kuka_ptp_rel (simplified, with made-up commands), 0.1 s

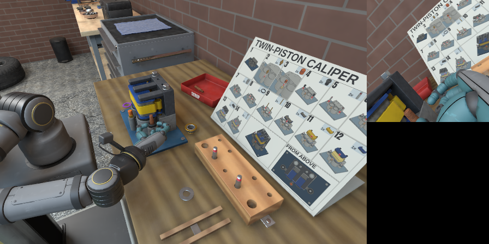R joints 131 95 85 118 -9 50 -2, 364 -167 99, 27 96 -5, 96 -27 1, 13, tips 14 22 91, 14 58 91, 5 37 62. Torso joints 465. Base. Camera 252 -620 457, 33 72 -62, 90 -44 -3

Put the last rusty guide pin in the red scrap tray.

PTP_REL {A1 0.03, A2 0.03, A3 -0.35, A4 1.07, A5 -0.11, A6 -1.07, A7 -0.14}
GRIP(13.0)
